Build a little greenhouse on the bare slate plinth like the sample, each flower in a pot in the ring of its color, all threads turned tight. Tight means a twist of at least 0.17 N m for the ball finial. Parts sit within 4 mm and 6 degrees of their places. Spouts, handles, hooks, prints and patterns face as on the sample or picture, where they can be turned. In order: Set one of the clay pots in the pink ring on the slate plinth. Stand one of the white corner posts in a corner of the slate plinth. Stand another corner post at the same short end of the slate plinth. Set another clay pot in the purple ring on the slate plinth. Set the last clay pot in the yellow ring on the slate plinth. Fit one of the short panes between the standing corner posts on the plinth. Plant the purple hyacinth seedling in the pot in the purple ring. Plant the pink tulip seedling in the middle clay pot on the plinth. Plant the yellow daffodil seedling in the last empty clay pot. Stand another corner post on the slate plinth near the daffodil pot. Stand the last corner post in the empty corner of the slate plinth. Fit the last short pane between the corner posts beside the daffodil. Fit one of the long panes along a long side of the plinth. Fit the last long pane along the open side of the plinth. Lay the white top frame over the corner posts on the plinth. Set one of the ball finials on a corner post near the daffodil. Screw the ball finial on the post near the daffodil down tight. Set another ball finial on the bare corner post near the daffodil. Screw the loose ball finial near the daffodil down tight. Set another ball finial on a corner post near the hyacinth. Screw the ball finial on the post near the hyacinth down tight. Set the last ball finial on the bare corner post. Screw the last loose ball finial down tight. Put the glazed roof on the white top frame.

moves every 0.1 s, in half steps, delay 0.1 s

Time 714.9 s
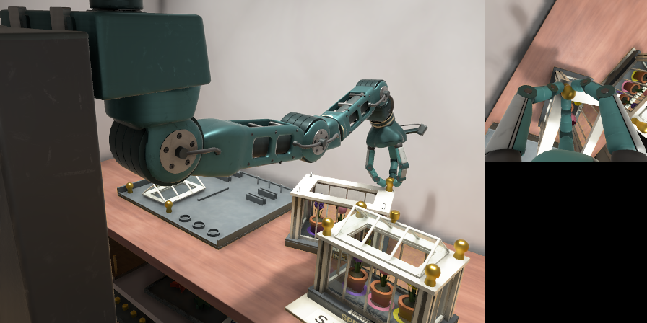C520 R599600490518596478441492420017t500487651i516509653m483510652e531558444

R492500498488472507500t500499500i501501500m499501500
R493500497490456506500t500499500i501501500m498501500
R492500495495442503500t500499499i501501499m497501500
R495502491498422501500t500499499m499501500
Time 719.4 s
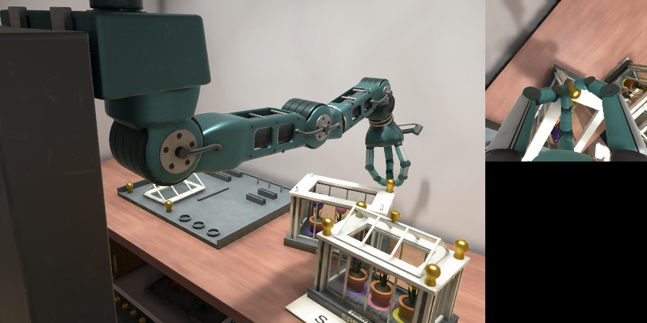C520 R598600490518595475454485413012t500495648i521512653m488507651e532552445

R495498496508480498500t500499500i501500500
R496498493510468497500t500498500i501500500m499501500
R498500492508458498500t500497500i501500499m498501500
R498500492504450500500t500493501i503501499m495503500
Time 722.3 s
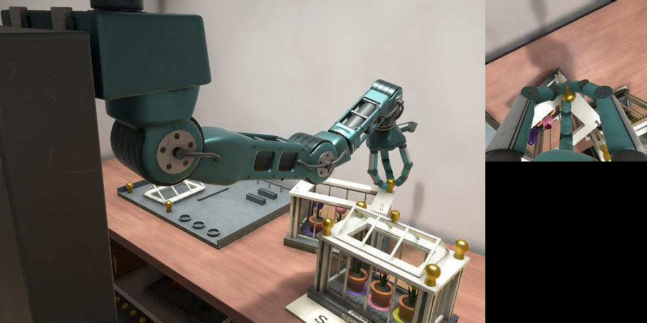C520 R599600488525596488481493402016t500491650i512507652m478513653e533567439

R498498497500560500500t500515491i476487483m530483481
R495496496500548500500t500513492i478489485m532482480
R491496496500530500500t500511494i479489486m531483482
Ri479490487m530484483
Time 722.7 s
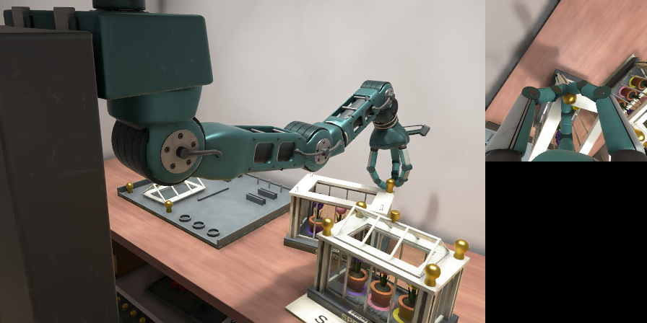C520 R600600488519596479443493418012t500494649i509505650m477513653e532562442

Ri479491487m530484482
Ri480491487m531483481
R495496499500500500500t499510494i480492487m531483481
Rt499510494i479492487m531483481
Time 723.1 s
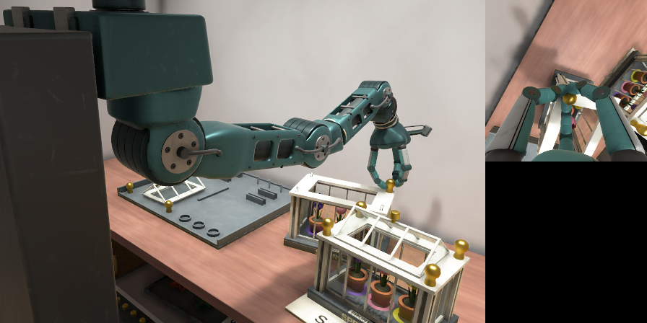C520 R600600488518596478439494421012t500494649i509505650m477513653e531561443

Rt499510494i479493487m531483481
Rt499510494i479493487m531483481
R497498499500500500500t499510494i479494487m531483481
Rt499509495i479494488m531483481
Rt499509495i479495488m532483481
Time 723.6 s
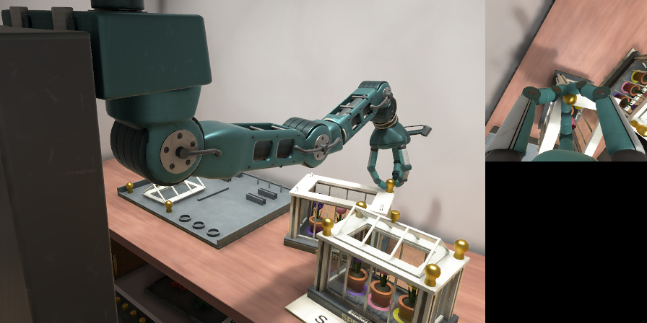C520 R600600488519596478439494421011t500495649i509505650m477513653e531561443

Rt499509495i479495488m531483481
Rt499509495i478495488m532483480
R500500500500500500500t499508495i478495488m532483480
Rt498508495i478496488m532483480
Rt498508495i478496488m532483479
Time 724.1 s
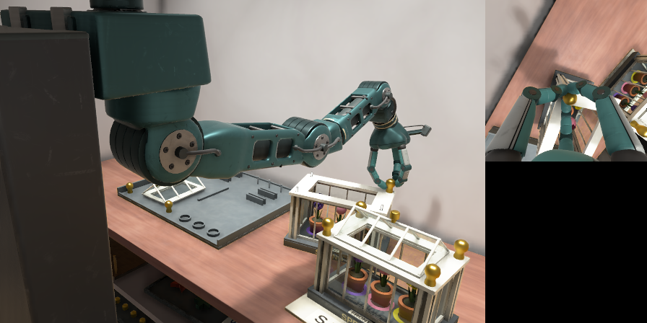C520 R600600488519596478439494421011t500495649i509505650m477513653e531561443

Rt498508495i478496488m532483479
Rt499505498i487496494m521489490
Rt500501500i497500499m504498499
Rt500499500i501500500m499500500
R499500498t500498500i501501500m499500500
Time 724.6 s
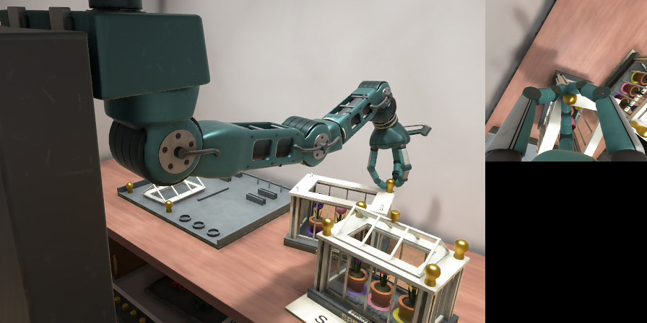C520 R600600488520596478439494421013t500494650i509505650m475514654e531560443

Ri502501500m499500500
Rt500497500i502501500m499501500
Rt500488501i509505501m495503499
Rt500486502i511507501
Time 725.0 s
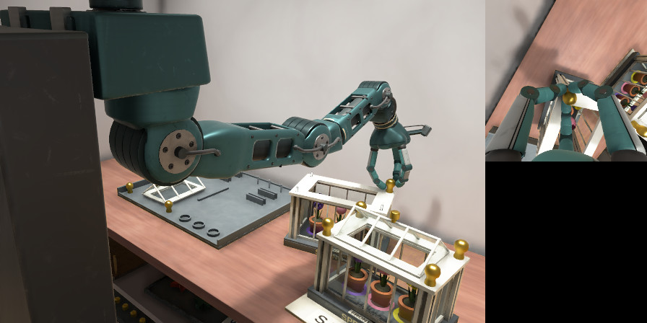C520 R600600488519596478439494421019t500491649i512507650m474515654e531561443

Rt500487503i510506502m498501499
Rt500493502i505503502m502499500
Rt500496501i501501501m504498500
Rm504497499
